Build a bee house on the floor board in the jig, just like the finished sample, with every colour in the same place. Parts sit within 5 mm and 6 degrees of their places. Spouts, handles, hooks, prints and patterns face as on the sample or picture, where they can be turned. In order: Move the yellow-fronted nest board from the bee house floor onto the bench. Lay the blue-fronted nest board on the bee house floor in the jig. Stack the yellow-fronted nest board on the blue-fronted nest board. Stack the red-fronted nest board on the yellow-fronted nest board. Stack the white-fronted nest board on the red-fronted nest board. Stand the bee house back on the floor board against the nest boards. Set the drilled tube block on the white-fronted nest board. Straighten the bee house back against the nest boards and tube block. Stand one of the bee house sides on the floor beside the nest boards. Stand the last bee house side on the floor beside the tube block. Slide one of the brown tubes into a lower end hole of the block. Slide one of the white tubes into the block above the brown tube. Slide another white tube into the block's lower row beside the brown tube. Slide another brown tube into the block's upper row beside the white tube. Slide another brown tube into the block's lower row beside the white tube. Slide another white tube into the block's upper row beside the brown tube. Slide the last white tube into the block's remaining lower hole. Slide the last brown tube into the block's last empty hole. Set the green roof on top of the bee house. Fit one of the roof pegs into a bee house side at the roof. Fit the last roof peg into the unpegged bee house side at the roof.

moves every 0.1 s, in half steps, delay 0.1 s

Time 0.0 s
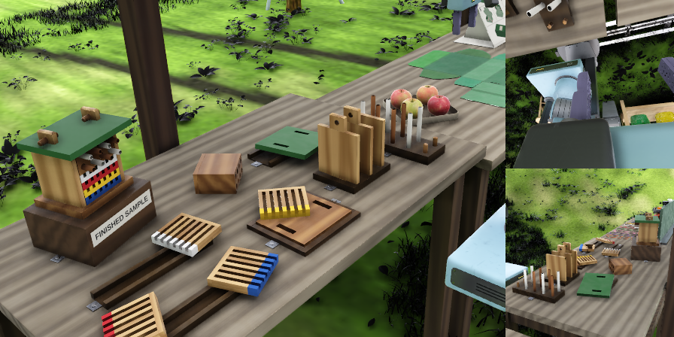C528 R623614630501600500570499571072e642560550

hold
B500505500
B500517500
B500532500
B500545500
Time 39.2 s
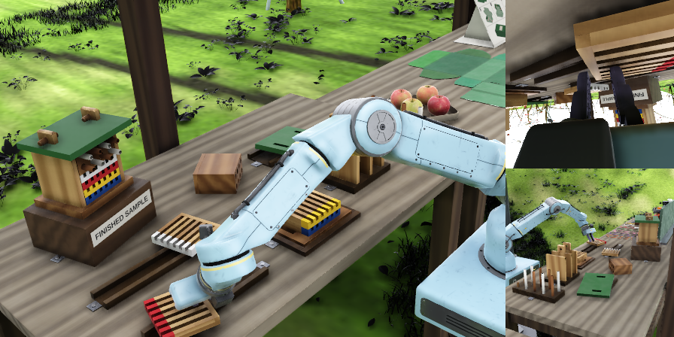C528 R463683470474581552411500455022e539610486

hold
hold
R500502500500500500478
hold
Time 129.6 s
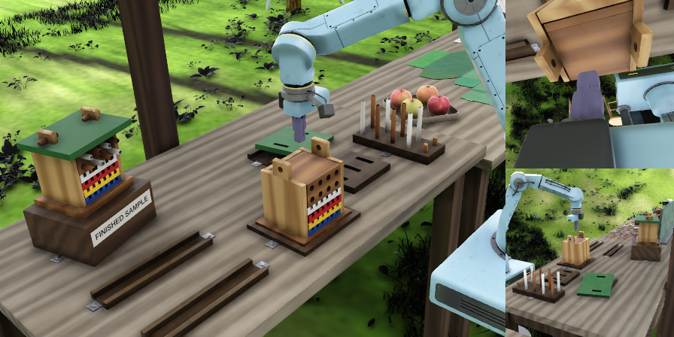C528 R515640543500600500571500571000e595568535

B500440500
B500442499
B500446499
B500454500
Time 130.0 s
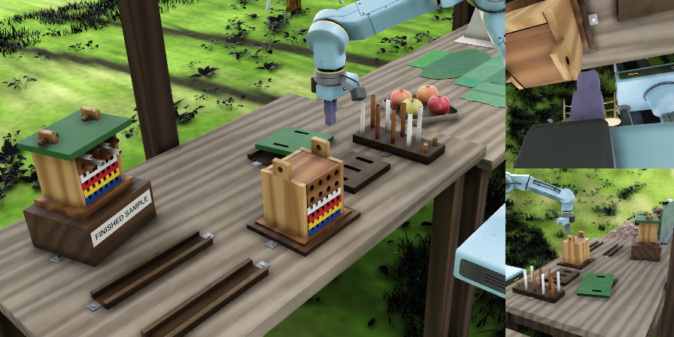C528 R534639563500600500571500571000e614568554

B500464500
B500475500
B500487500
hold
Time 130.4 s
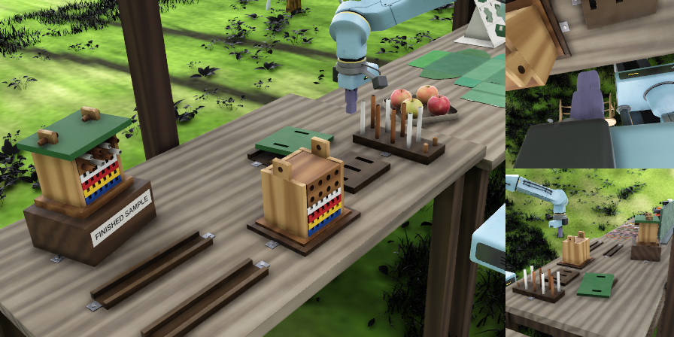C528 R546639575500600500571500571000e625568566

hold
hold
hold
hold
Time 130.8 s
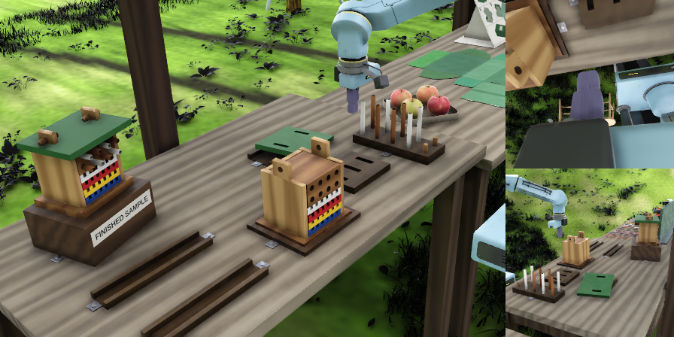C528 R547639575500600500571500571000e626568567

R507504509498500498520
R516508523497500495500
R531514544491500492500
R545520558488500490500
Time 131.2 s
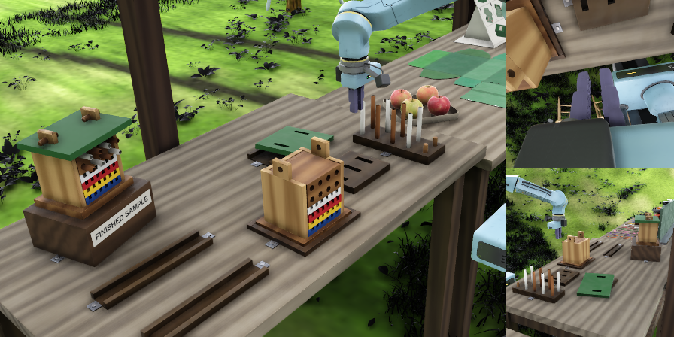C528 R549641578502600498571500571018e626568568

R551524570486500487500
R554526574486500485500
R556526577486500485500
R558526579486500485500
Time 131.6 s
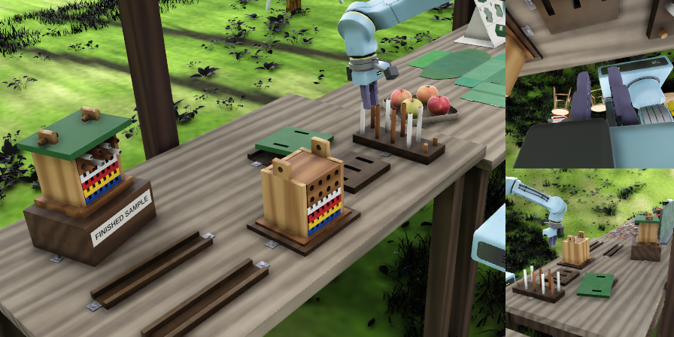C528 R561646594512599488571500571020e628569575

R558526579486500485500
R554526576486500485500
R554526574486500485500
R553526572486500485500
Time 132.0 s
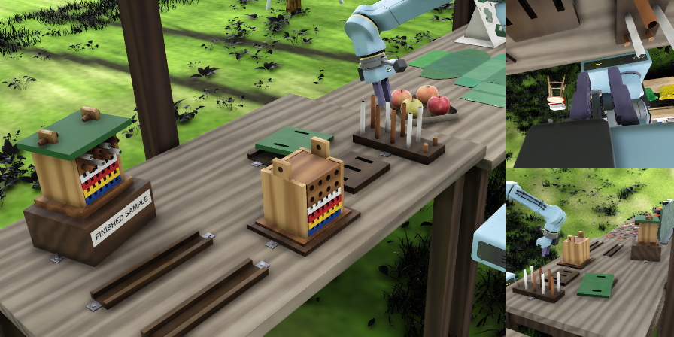C528 R573652611522595477571500571020e628572584

R543528556490500488500
R529530542493500493500
R516524523497498495500
R507516509498498498500
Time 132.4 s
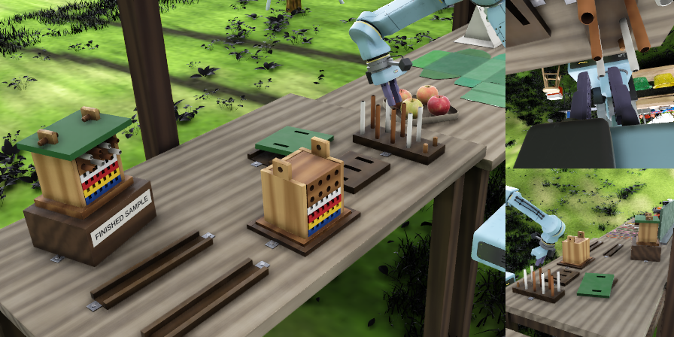C528 R582658622529591470571500571020e627576593

hold
R500502500
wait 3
R500504500
R498508500
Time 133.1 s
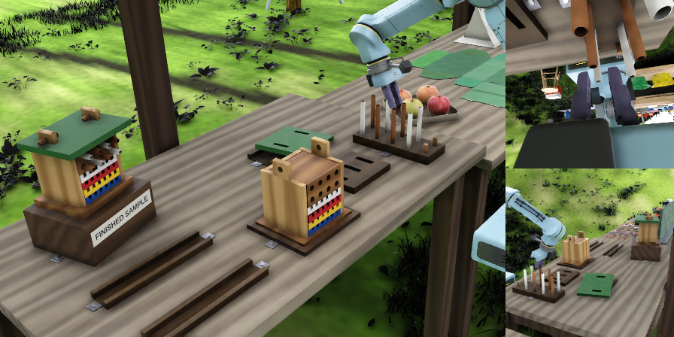C528 R582659623530591470570500571020e627577595

R498516502500502498500
R498524502
R498526502
R498524500
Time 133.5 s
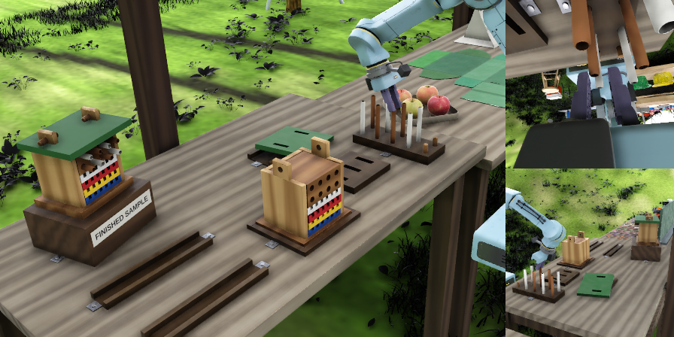C528 R582663623530590470571499571020e625579596

R500518500
R500512500
R500506500
hold
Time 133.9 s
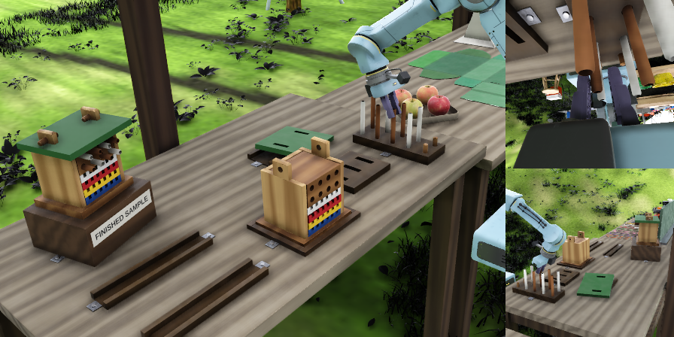C528 R581667623531590470571499571020e624580597

hold
R500500500500500500489
hold
hold
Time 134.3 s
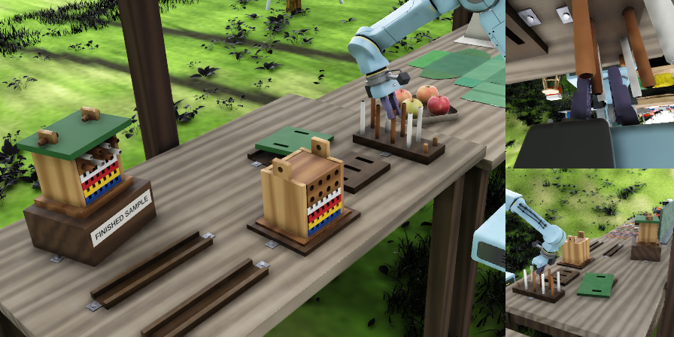C528 R581667623530590470571499571019e624580597

hold
R500500500500500500497
hold
hold
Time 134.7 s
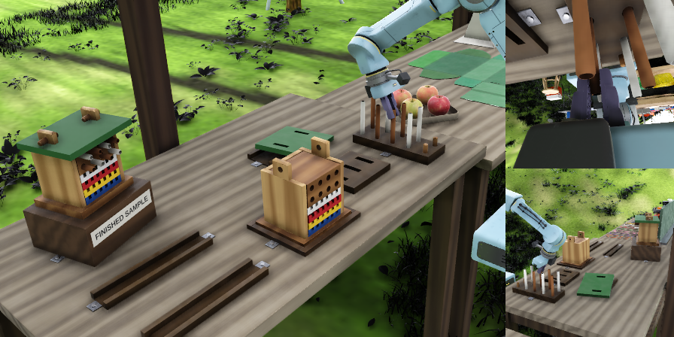C528 R581667623531590470571499571011e624580597

R500494500
R500484500
R502466500
R500452498
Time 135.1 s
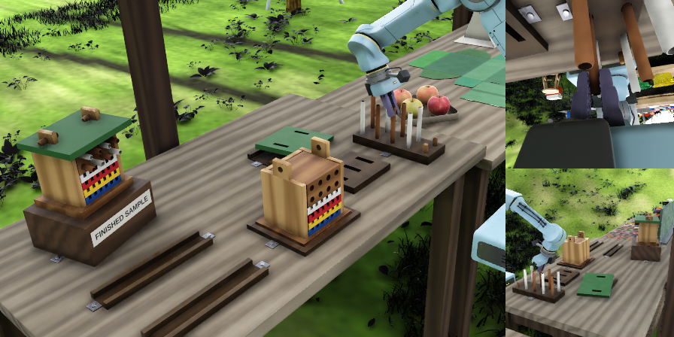C528 R581663623531590470571499571011e625579596

R497446481505500505500
R491452458510500510500
R486464429516500515500
R481480410521500520500
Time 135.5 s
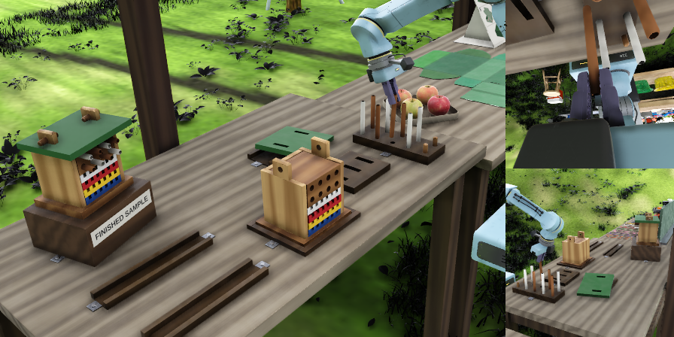C528 R580654616526593475571499571011e629574590

R482490402523500522500
R485496398522500524500
R487504400522500524500
R489510401524500524500
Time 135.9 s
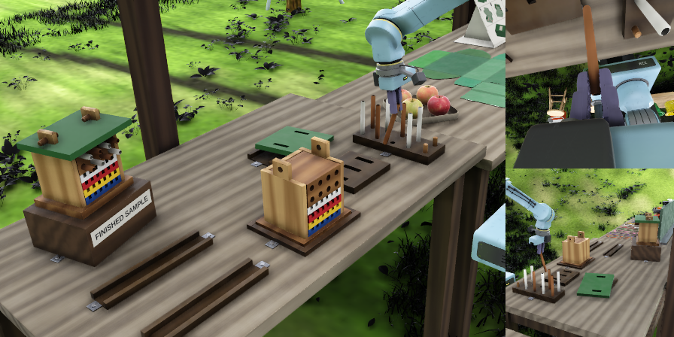C528 R576652595509599492571500571011e638565573

R491516401524500524500
R490520403523500522500
R490522407523500522500
R489522413523500522500
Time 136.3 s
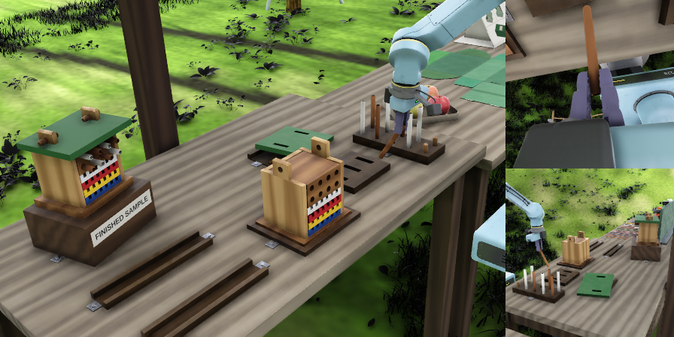C528 R574656573492599510571499571011e645560560

R486522416521500522500
R484522418521500522500
R485520422519502521500
R483518420519502521500
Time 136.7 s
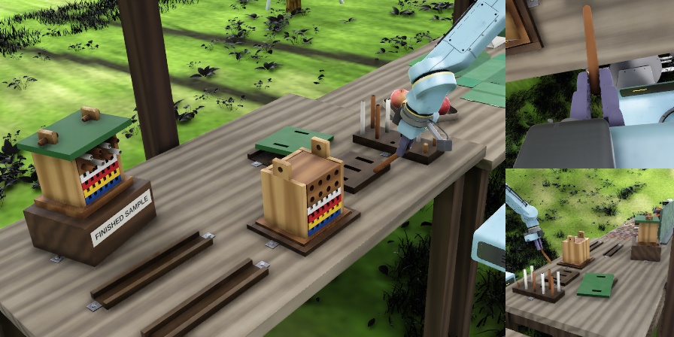C528 R570661555475594525570499571011e645560553

R478518415521500522500
R474516412523500522500
R471514410524502524500
R466512405526502527500
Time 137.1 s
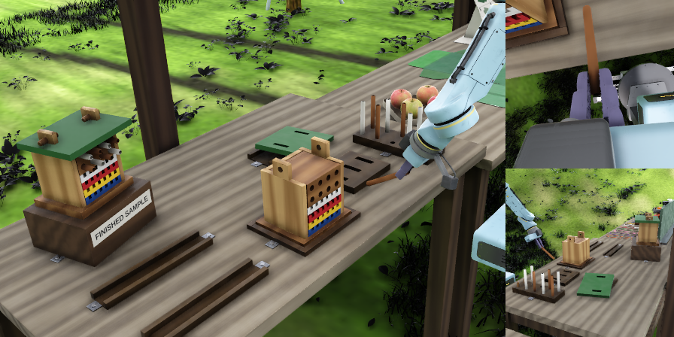C528 R565664536461583540570499571011e637562545

R460510404526500527500
R459508408524500524500
R455506409524500524500
R448506410524500524500
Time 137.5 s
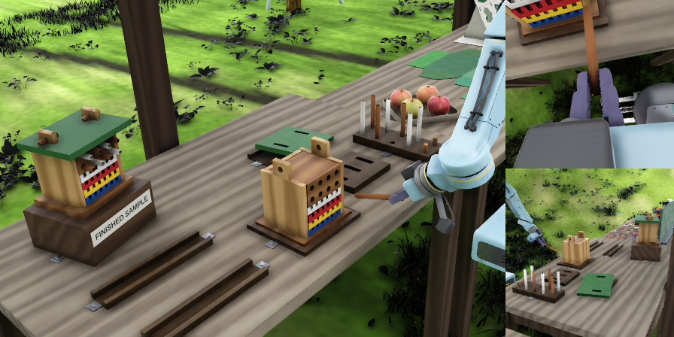C528 R557666515447565554571500570011e624571529

R445504418524498524500
R446502436521498522500
R451500457515500517500
R466500486
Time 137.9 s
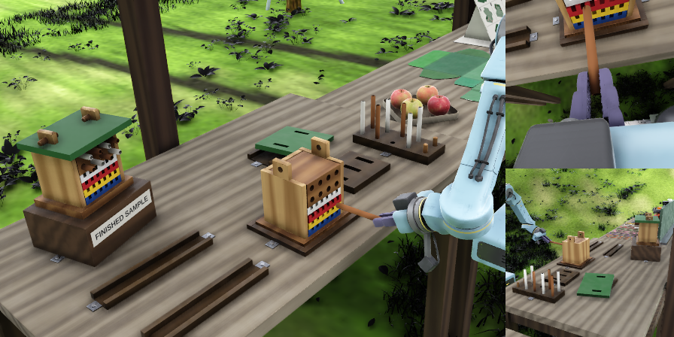C528 R544667498437544564571500571011e614585508

R483500503
R495500507
hold
hold
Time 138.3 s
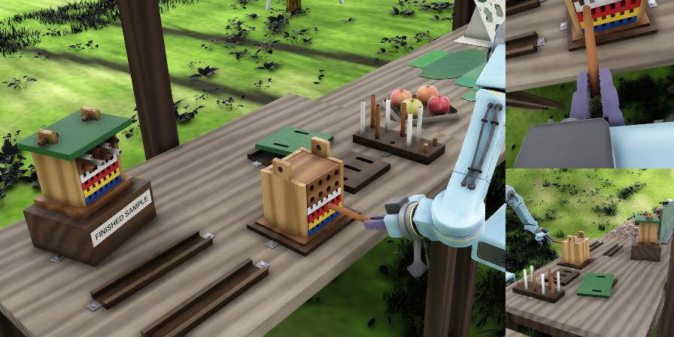C528 R542667498436543564571500571011e613586507

R500500500
R496500501
R491498505
R482496509500498500500
R478496510
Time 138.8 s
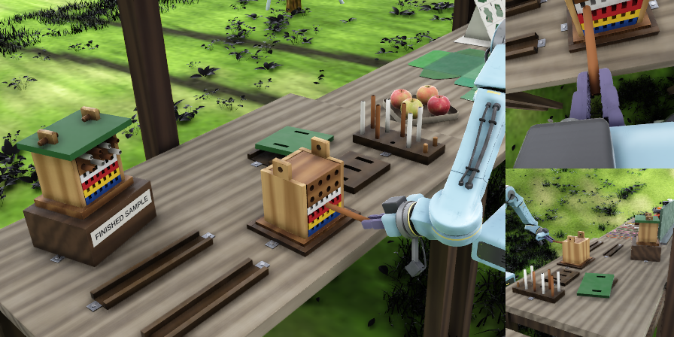C528 R540667499436543564570500571011e612586508

R475498516
R477500518
R481500519
R487498514
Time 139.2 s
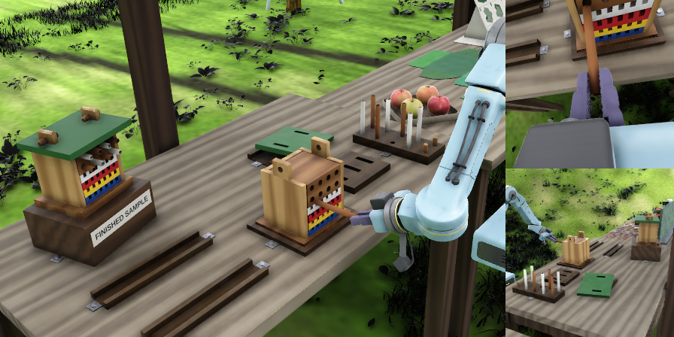C528 R535666502436543564570500571011e611587510

R490500510
R490500510
R490500509
hold
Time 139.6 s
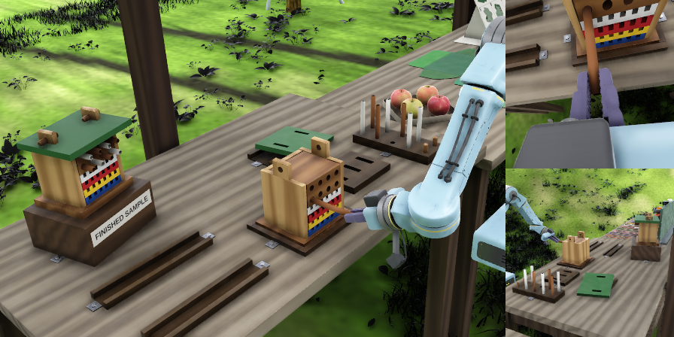C528 R533666505436543564570500571011e609587511

hold
R500500500
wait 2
R495500503
R490500509
R483500517
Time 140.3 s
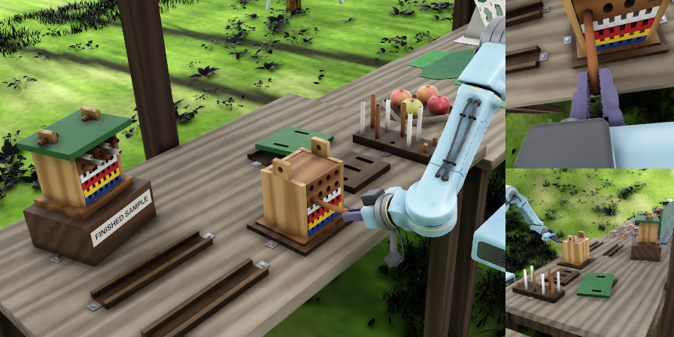C528 R531666506436543564570500571011e609587512

R476500524
R469500529
R468500531
R468500531
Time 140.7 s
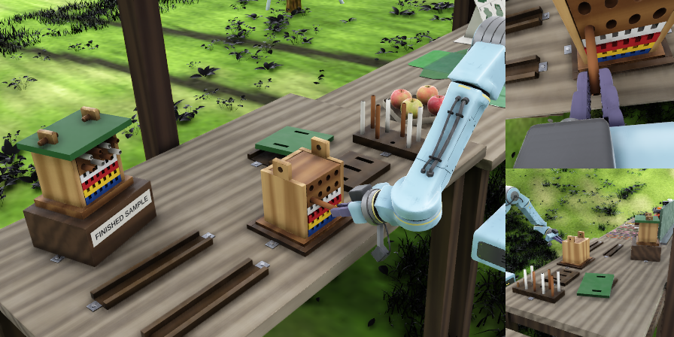C528 R526666511436543564570500571011e607587514

R468500531
R471500527
R474500524
R481500517
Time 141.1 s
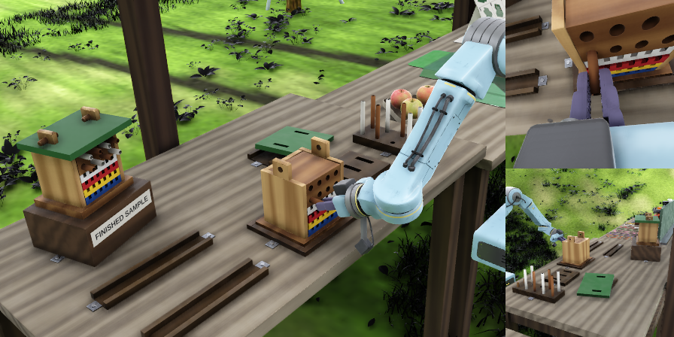C528 R520666518436543564570500571011e604589517

R488500512
R495500507
R497500504
hold
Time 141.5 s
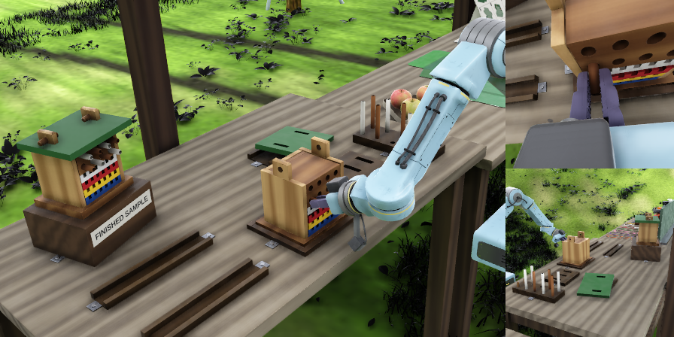C528 R517666520436543564570500571011e602589519

hold
hold
R500500500500500500508
hold
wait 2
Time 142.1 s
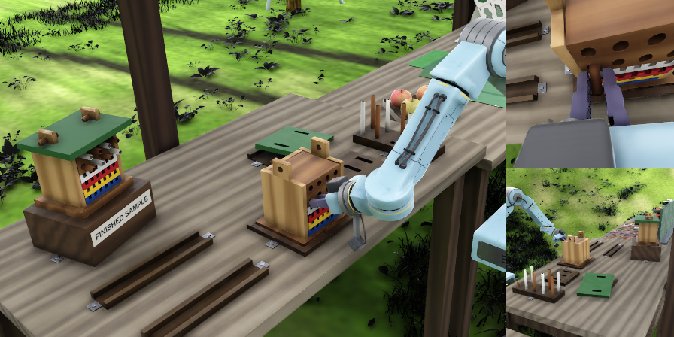C528 R517666520436543564570500571019e602589519

R498500498
hold
R498500498
hold
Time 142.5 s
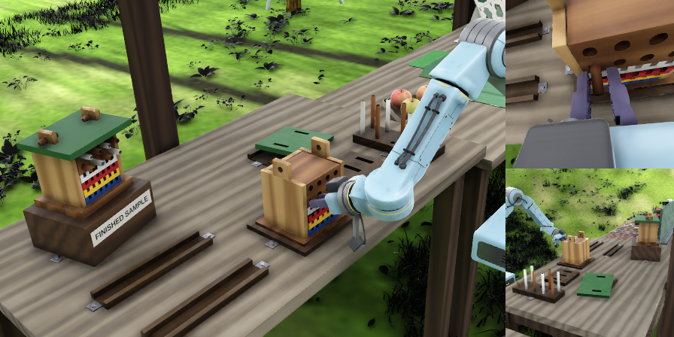C528 R517666520436543564570500571019e602589519

hold
hold
R507500495
R515500486
R529500471
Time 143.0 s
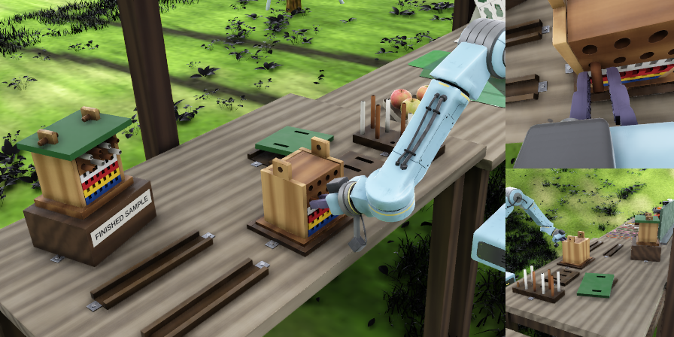C528 R518666518436543564570500571019e603589518

R543500461
R555496463496500497500
R563492476493500493500
R570484508486500485500
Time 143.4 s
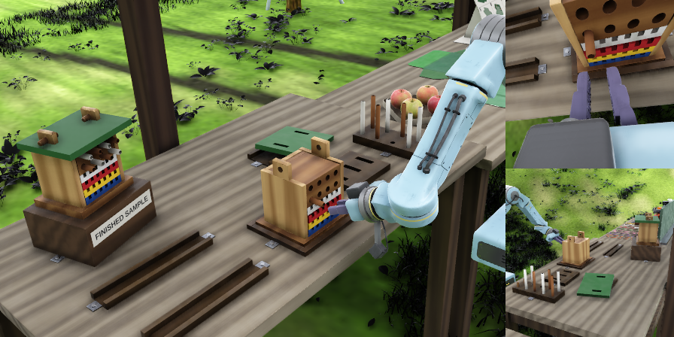C528 R528666512436545563570500571019e606587515

R572480541479500478500
R570476565474502475500
R568476577472502473500
R560478585472500473500
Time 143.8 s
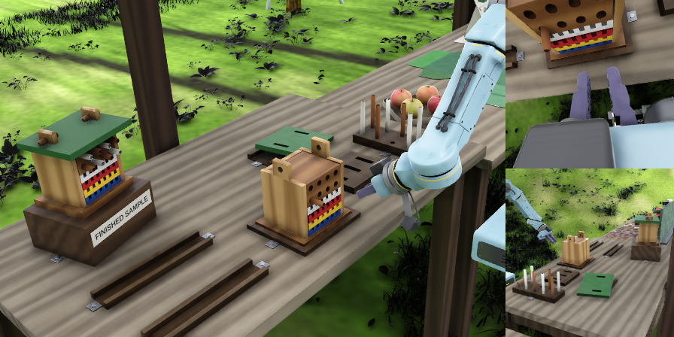C528 R543661521445564554571500571019e617575527

R552478590472500473500
R547480595473500471500
R544484597474500471500
R542486597474500473500
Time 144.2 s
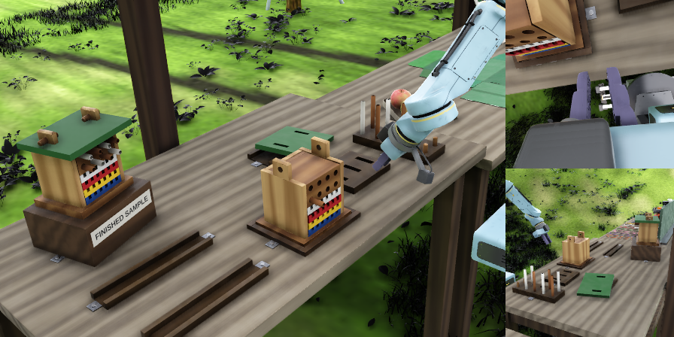C528 R555657541461583539570500571019e632564545

R539488592474500475500
R539490592474500473500
R541492592474500473500
R541496590474500473500
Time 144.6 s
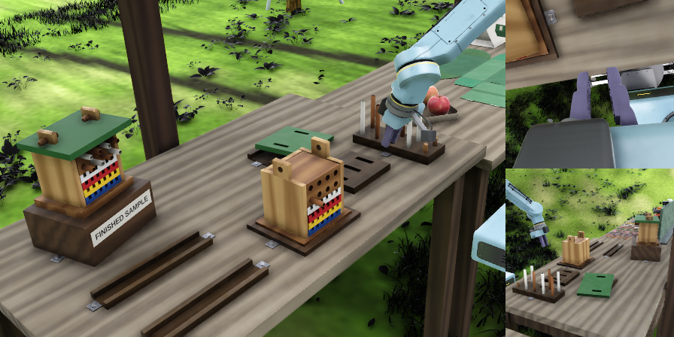C528 R564654562478595522571500571019e643561555

R547496595472500473500
R547498593472500473500
R549498594473498471500
R549502592473498471500
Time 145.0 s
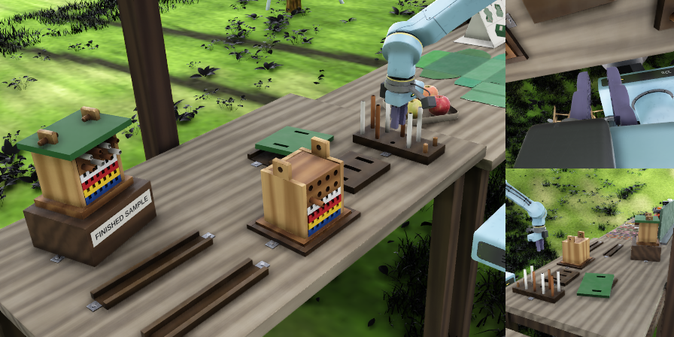C528 R574654582498600501571501570019e644561563

R550504590474498473500
R548504589474500473500e478524571
R544506589474500473500
R539514580478500476500
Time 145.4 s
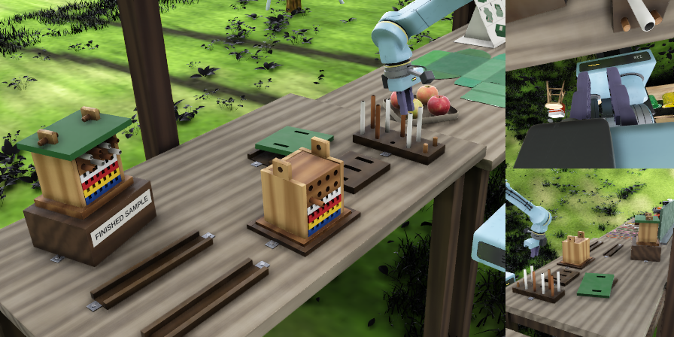C528 R585654602518596481571500570019e640565576

R529520558483498483500
R518520536490498488500
R509518520495500493500
R501510504
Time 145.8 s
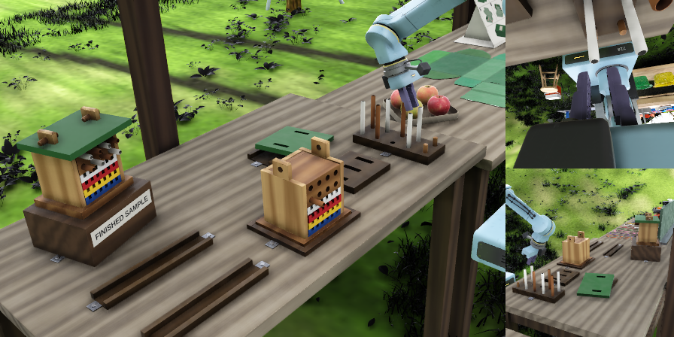C528 R591658614530591470571500571019e635571588

R500504500
hold
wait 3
R498504500
R498508500
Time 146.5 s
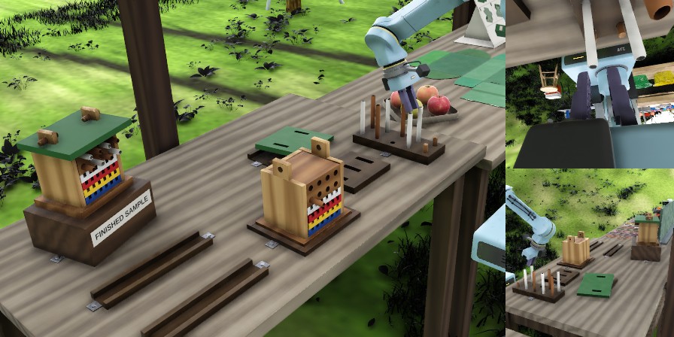C528 R591659614530591470571500571019e634571590

R498516500
R498522500498500500500
R498526500
R500524500
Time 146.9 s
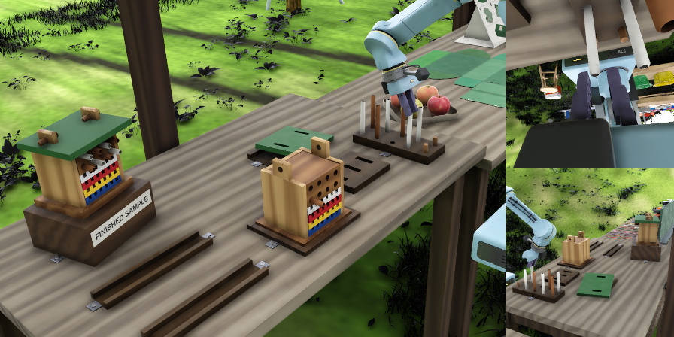C528 R590662614530590470571500571019e633573591

R500518500
R500512502
R500506500
hold
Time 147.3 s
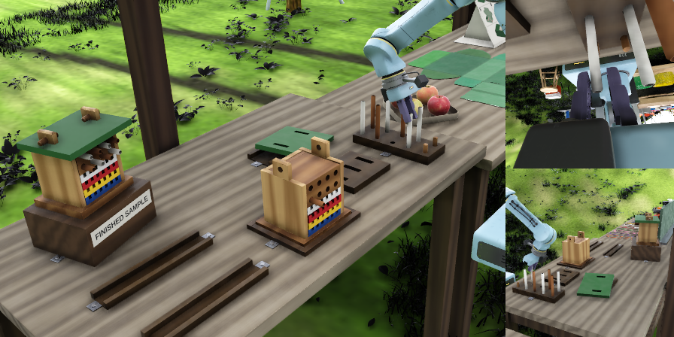C528 R590667614530590469571500571019e631574593

hold
R500500500500500500490
hold
hold
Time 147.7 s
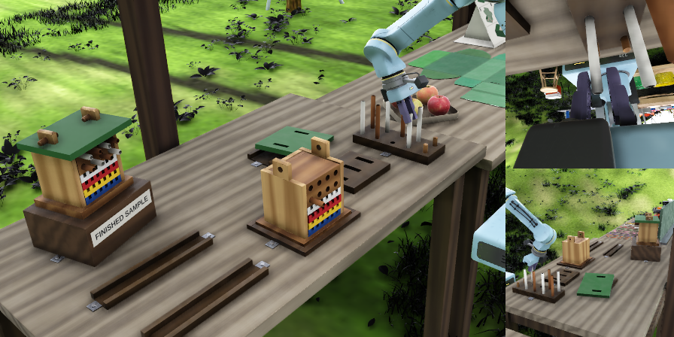C528 R590667614530590469571500571015e631574593

hold
hold
R500500500500500500497
hold
